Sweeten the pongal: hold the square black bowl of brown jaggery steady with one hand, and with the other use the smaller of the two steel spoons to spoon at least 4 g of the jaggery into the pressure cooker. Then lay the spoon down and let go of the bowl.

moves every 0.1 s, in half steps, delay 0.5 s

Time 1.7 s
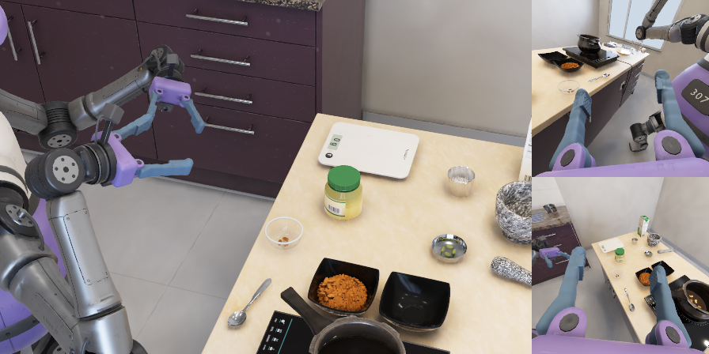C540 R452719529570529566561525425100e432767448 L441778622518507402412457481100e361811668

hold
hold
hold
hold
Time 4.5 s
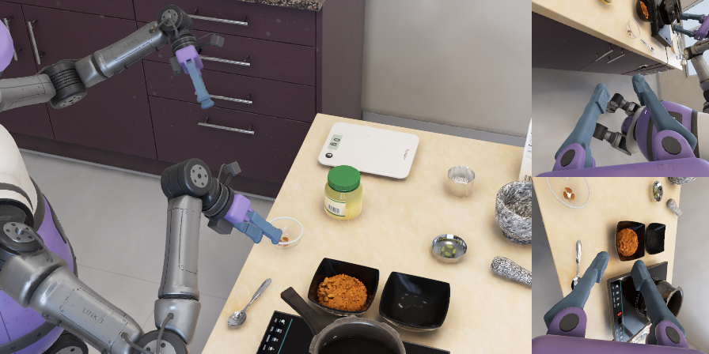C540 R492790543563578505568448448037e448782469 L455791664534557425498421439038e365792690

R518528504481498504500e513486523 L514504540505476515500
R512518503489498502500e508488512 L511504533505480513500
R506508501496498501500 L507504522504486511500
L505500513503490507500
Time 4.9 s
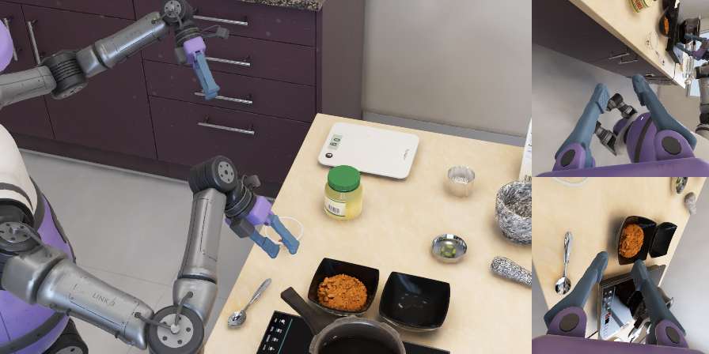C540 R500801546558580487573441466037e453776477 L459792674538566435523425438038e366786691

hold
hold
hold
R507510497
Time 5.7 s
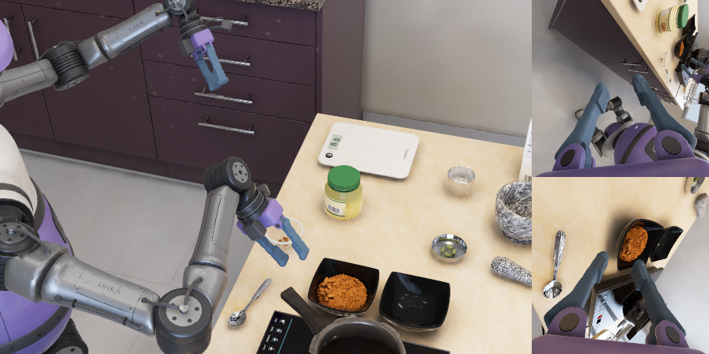C540 R503806547557580480575440473037e455774480 L462793682540573444542431441038e368782692

R531544489
R523534491
R516524493500500500462
R511514496
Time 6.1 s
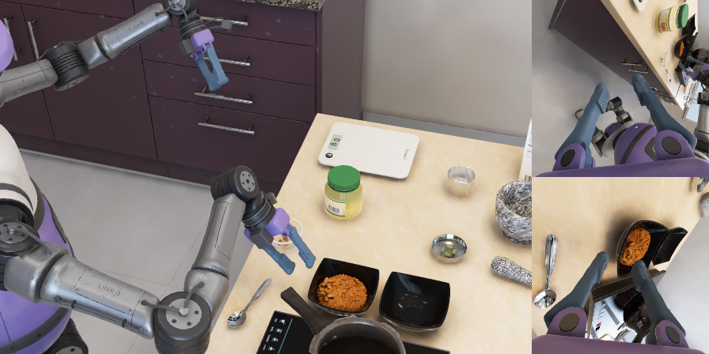C540 R507812545557580480575440473037e454775480 L462793682540573444542431441038e368782692

hold
hold
hold
R500500500
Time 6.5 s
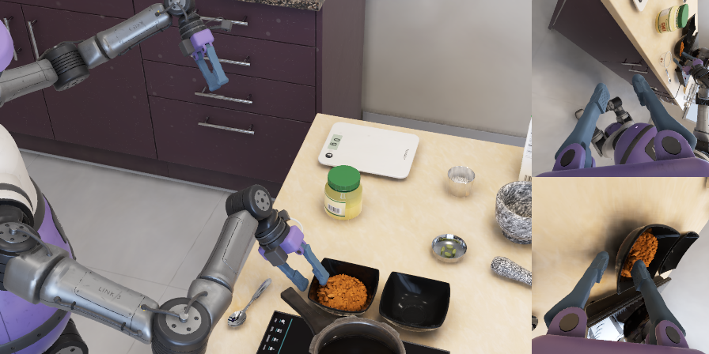C540 R513821543557580480576440474037e453778479 L462793682540573444542431441038e368782692

L500500500
R500498500
hold
hold
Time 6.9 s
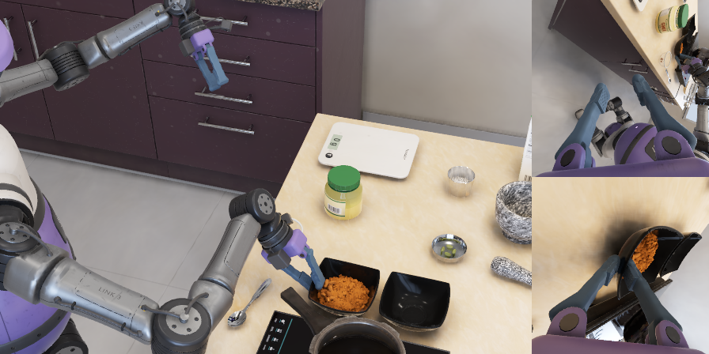C540 R514822542556580480576440474004e453779479 L462793682540573444542431441038e368782692

hold
hold
hold
R500496500
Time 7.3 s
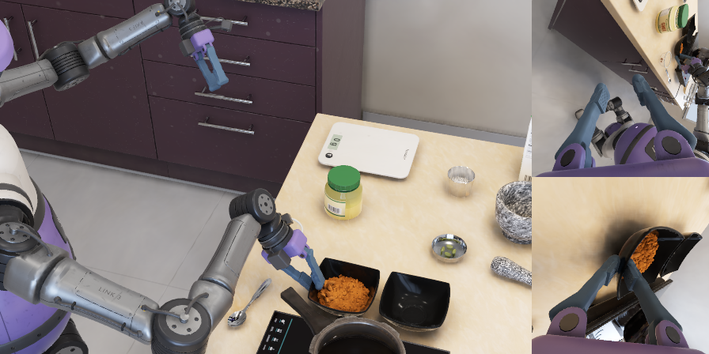C540 R514822542556580480576440474004e453779479 L462793682540573444542431441038e368782692

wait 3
R498492502
R495482503
R492470506
R490458510
R487450513500498498500
R482448514
R472454522498498498500
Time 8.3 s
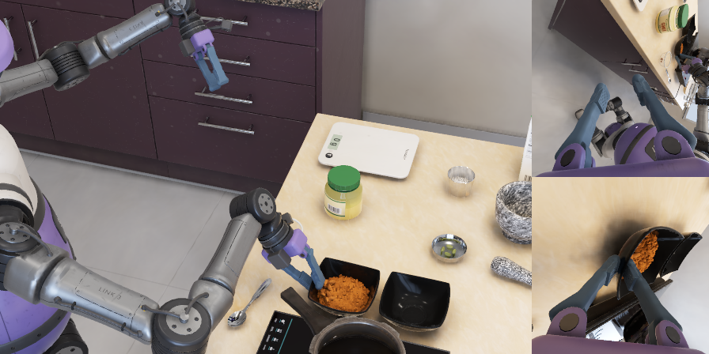C540 R514822542556580480576441474004e453779479 L462793682540573444542431441038e368782692

R460462534
R445474545500496498500e512482527
R435484553e514476530
R429488560500496500500e517464541
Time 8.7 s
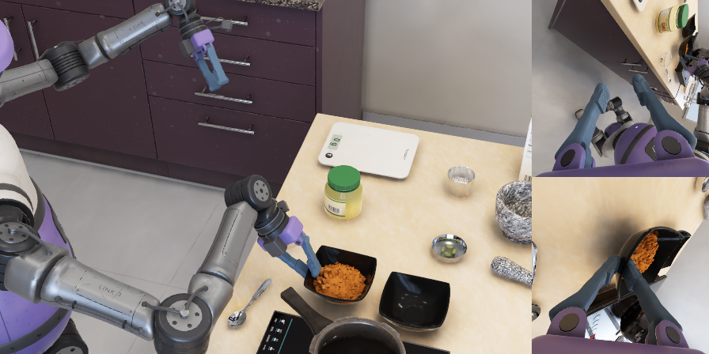C540 R511812545556580481576440474004e454775480 L462793682540573444542431441038e368782692

R428490564498496500500e519456551
R432492565498494500500e516450555
R440494566e513442562 Le500502498
R459498575500496500500e510442572 Le502504498
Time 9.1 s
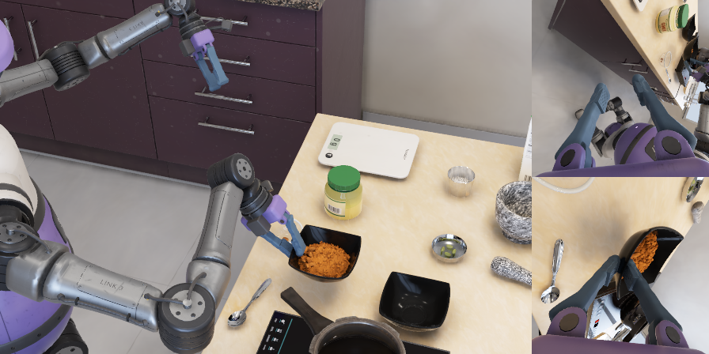C540 R501805553557580482576440475004e457772486 L462793682540573444542431441038e368782692

R480502581500496500500e505450577
R499500588500494498500e500464582
R510502592500494498500e496484583
R517504596
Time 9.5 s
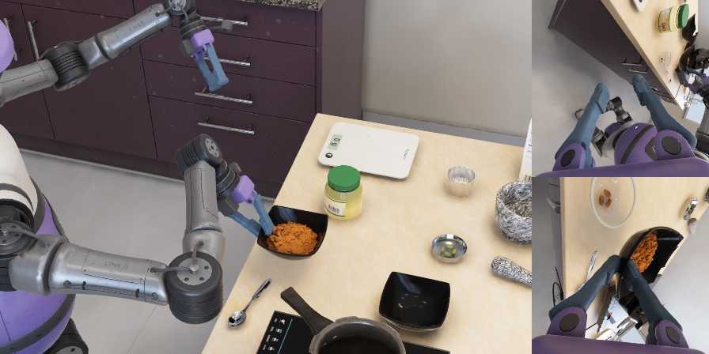C540 R486803567558580483577440479004e461761498 L462793682540573444542431441038e368782692

R518506594500496498500
R516512586500494498500
R513520571
R510530556502496498500
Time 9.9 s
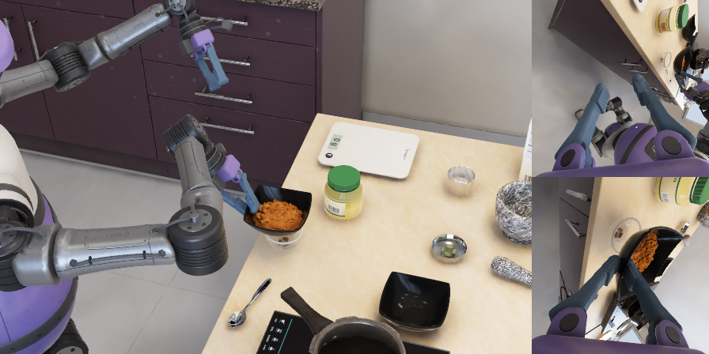C540 R483804585558580485578440481004e461753517 L462793682540573444542431441038e368782691

R508540539
R506544526500498498500
R504544517
R502536511
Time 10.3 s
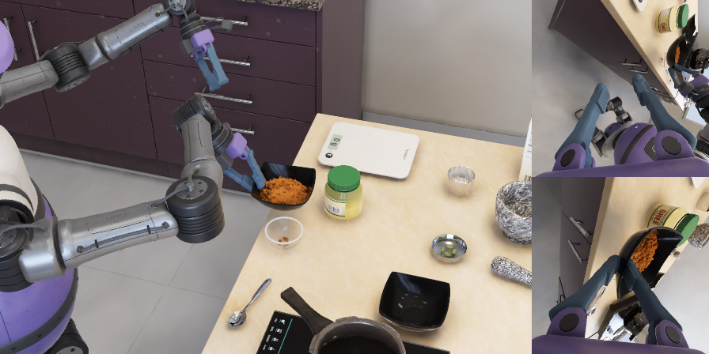C540 R486807605558580486578440483004e457755534 L462793682540573444542431441038e368782691

R501528506
R500518502
R500508500
R500502500
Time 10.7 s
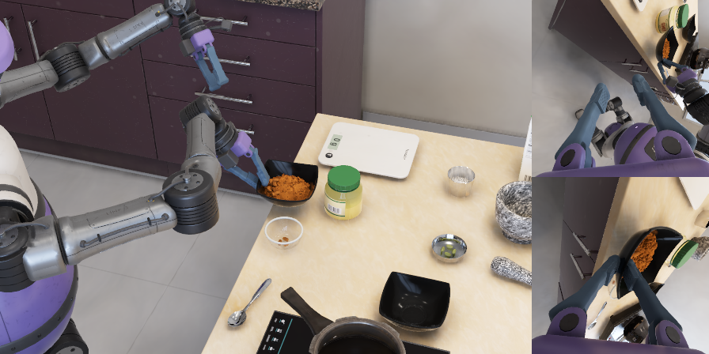C540 R488816613558580488579440484004e455761541 L462793682540573444542431441038e368782691

hold
hold
hold
hold
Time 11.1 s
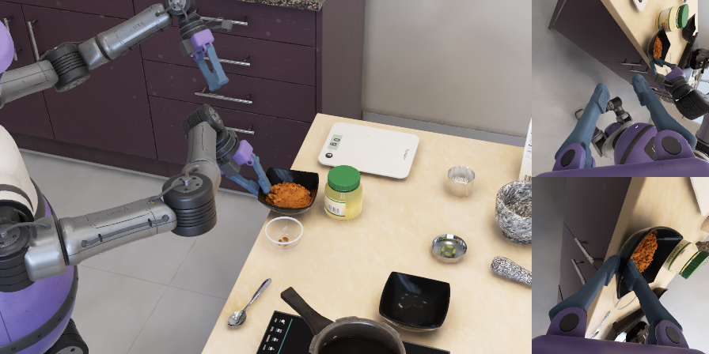C540 R488821614559580488579440484004e455763542 L462793682540573444542431441038e368782691

R500500500500500498524
hold
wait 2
R498500500
R498498502
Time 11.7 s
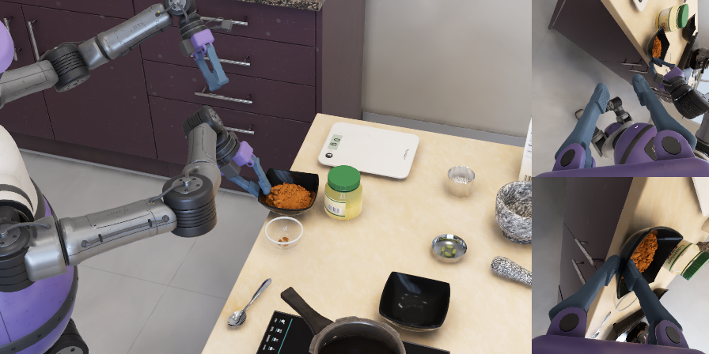C540 R488822614559580488579440484005e455763542 L462793682540573444542431441038e368783691

R496492501
R487482501500500502500
R480474498
R479466485501502506500
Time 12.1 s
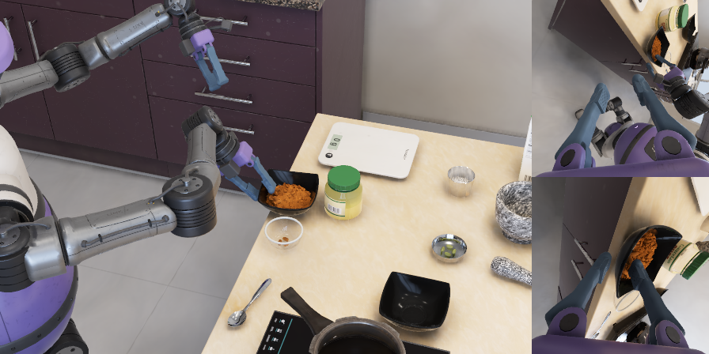C540 R488822614559580488578440484030e455763542 L462793682540573444542431441038e368783691

R481462467502506511500 L500500498
R488468442502510519500 L504502493
R495474421501514525500 L508506481
R500482408502516527500 L519510463
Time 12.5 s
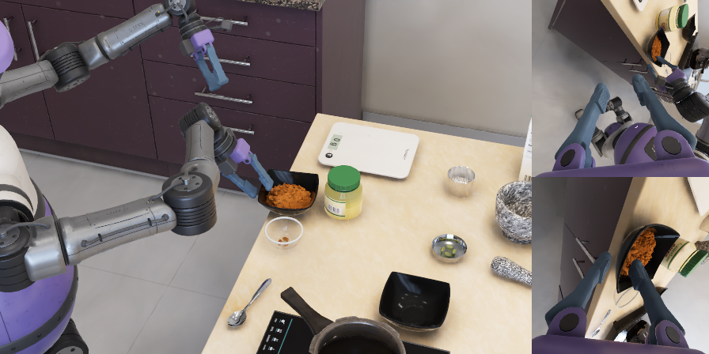C540 R485818614559580488579440484030e455761542 L462793682540573444542431441038e368783691

R502490400502516529500 L528514447500502500500
R505498397499516531500 L536520430
R505502397499518533500 L540522421
R503506396497520532500 L541524417
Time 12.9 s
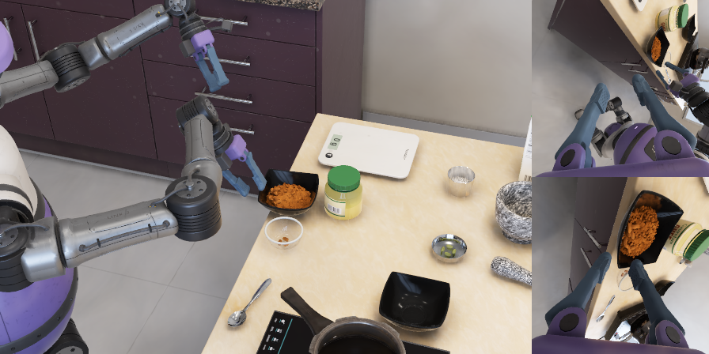C540 R483811603547587486584451478030e459758530 L462794680540573444542431441038e369783691

R503510396497518530500 L543522418500502500500
R503516398495518530500 L544524416
R502522402495518530500e491494430 L543522418
R501522412496516526500e490488442 L537520426
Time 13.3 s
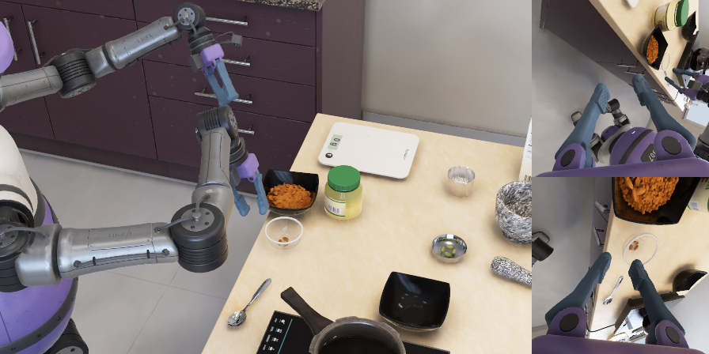C540 R483810580524595482590471467030e461759510 L470798666539573444542431440038e374786686

R502520427495514521500 L531516437500502498500
R501518449495508515500 L522514456
R501510469498504508500 L514508474
R499504485499502504500 L505502489
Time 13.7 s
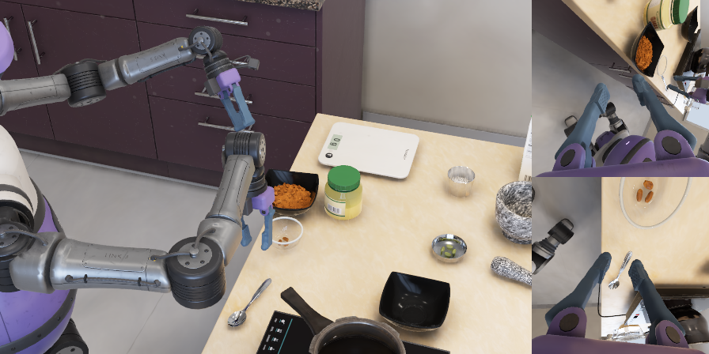C540 R484813558499598478589491455030e460760493 L480803647538573443541432440038e382787677

hold
hold
hold
hold
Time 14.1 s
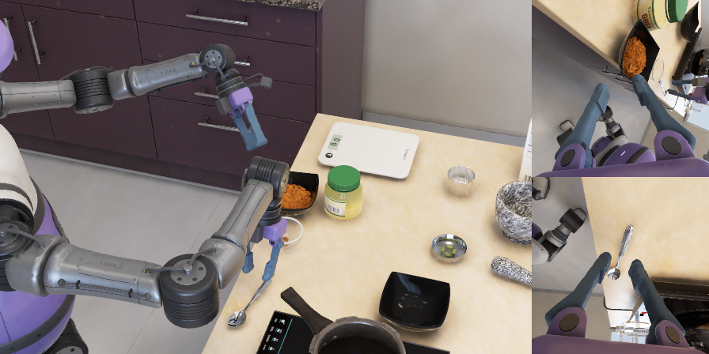C540 R484817546486596477586500449030e458761486 L485806637538573443540431439038e386787671

L500500500
hold
R502500500
hold
hold
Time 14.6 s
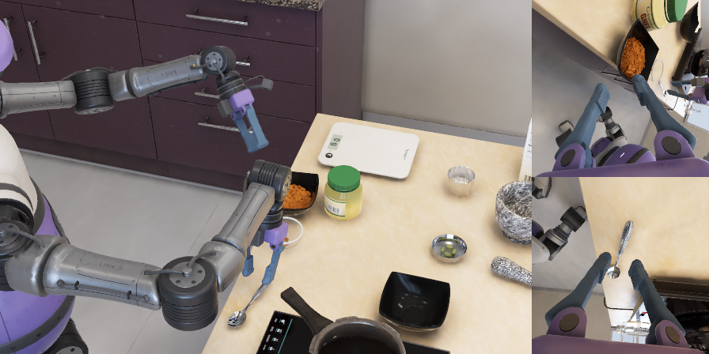C540 R484817545485596476586500448030e458761486 L485806636539573443540431440038e386787671

hold
R500504500500500500497 L505508495
R500508500 L511518486500502500500
R502514500 L518530475
R502520502 L521538470500502500500
R502524502 L521538470
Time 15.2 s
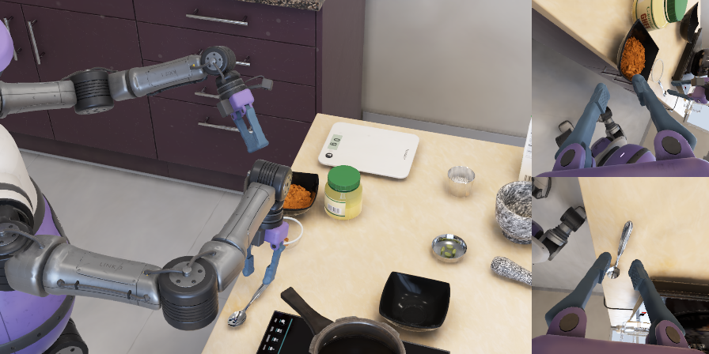C540 R484817545485596476586500448030e458761486 L485806636539573443540431440038e386787671

R502526500 L518534473
R500528500 L513526480500500500500
R500528500 L509518488500500500462
R500522500 L504508493
